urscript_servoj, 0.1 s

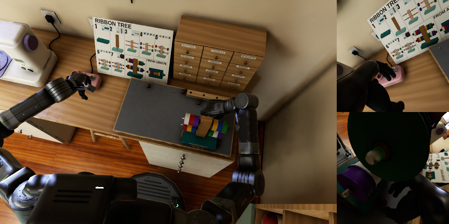R joints 41 35 -23 76 79 -94 -79, 490 -263 83, 6 0 -100, -6 100 0, 30, tips 15 25 125, 23 69 126, 6 69 125, -10 40 66, -22 39 60. L joints 60 66 -60 117 48 -77 61, 476 317 186, 0 0 -100, -98 -21 0, 58, tips 15 -10 124, 24 -83 125, 6 -83 126, -10 -40 66, -21 -39 59. Torso joints 319. Base. Camera 77 -132 1059, 38 7 -92, 18 -98 0
servoj([0.7071, 0.6135, -0.3995, 1.3262, 1.3783, -1.6480, -1.3720]) # right
rq_move(177) # right
set_thumb([0.015, 0.025, 0.125]) # right
set_index([0.023, 0.069, 0.126]) # right
set_middle([0.006, 0.069, 0.125]) # right
set_ring([-0.010, 0.040, 0.066]) # right
set_little([-0.022, 0.039, 0.060]) # right
servoj([1.0472, 1.1528, -1.0425, 2.0366, 0.8316, -1.3484, 1.0563]) # left
rq_move(101) # left
set_thumb([0.015, -0.010, 0.124]) # left
set_index([0.024, -0.083, 0.125]) # left
set_middle([0.006, -0.083, 0.126]) # left
set_ring([-0.010, -0.040, 0.066]) # left
set_little([-0.021, -0.039, 0.059]) # left
set_torso([0.319])
set_base([0.000, 0.000, 0.0000])

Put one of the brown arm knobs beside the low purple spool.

servoj([0.6944, 0.6076, -0.4037, 1.3042, 1.3702, -1.6293, -1.3980]) # right
rq_move(176) # right
set_index([0.023, 0.070, 0.126]) # right
set_middle([0.006, 0.070, 0.126]) # right
set_little([-0.021, 0.039, 0.060]) # right
set_thumb([0.015, -0.011, 0.124]) # left
set_little([-0.022, -0.039, 0.058]) # left
set_base([0.000, 0.000, -0.0001])
